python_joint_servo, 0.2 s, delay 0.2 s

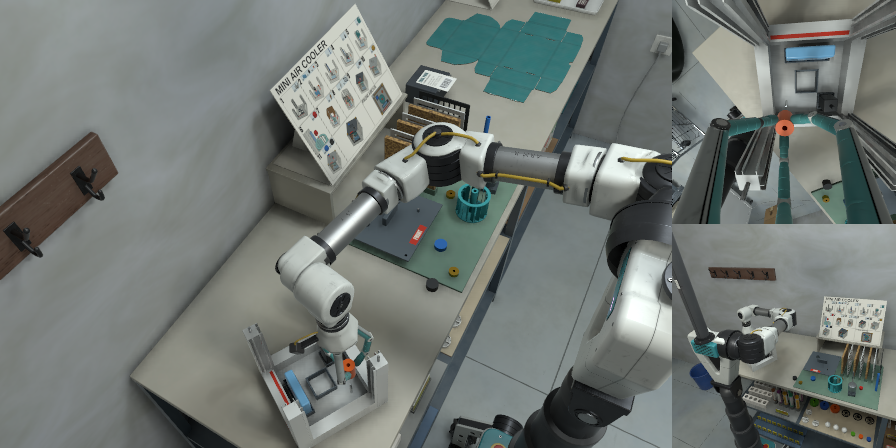R joints 81 4 -93 79 -95 88 -41, 442 144 146, -7 -4 -100, 44 -90 0, 22, tips 0 -16 199, 15 9 199, -16 9 199. Torso joints 494. Base. Camera 160 542 1217, 36 -52 -78, -87 -49 -7
arm.servo_j([1.417, 0.068, -1.627, 1.373, -1.658, 1.528, -0.714])
arm.gripper.move(0.022)
arm.move_thumb(0.000, -0.016, 0.199)
arm.move_index(0.015, 0.009, 0.199)
arm.move_middle(-0.016, 0.009, 0.199)
torso.move(0.494)
base.move(0.000, 0.000, 0.000)

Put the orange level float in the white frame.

arm.servo_j([1.349, 0.059, -1.672, 1.331, -1.715, 1.455, -0.733])
arm.gripper.move(0.007)
arm.move_thumb(0.000, -0.007, 0.196)
arm.move_index(0.002, 0.001, 0.194)
arm.move_middle(-0.001, 0.002, 0.194)
